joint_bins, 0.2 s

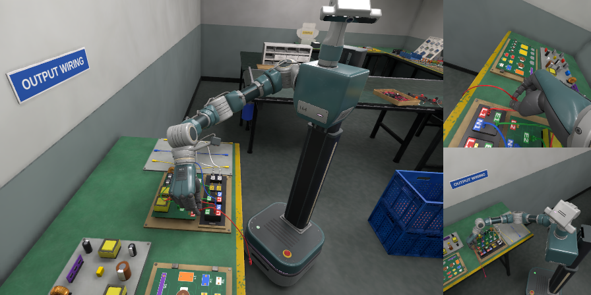R joints 65 17 -56 62 78 -62 -5, 673 51 894, -17 26 -95, 74 67 5, 0, tips 16 37 125, 16 57 125, 6 45 63, -10 43 56, -22 42 51. Torso joints 653. Base. Camera 942 457 1425, -55 -64 -54, -78 62 5

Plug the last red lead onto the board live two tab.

120 134 134 123 136 129 115 0 127 129 128 128 127 128 128 128 128 128 128 128 128 128 128 128 128 128 128
